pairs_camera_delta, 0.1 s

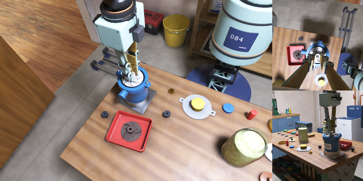R -17 -69 656, 11 55 83, 49 -76 44, 24. Camera 1481, -11 -55 -83

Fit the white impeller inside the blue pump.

position x=+1 y=+3 z=+4 rotation rx=+0.0 ry=+0.0 rz=+0.0 grip=-24
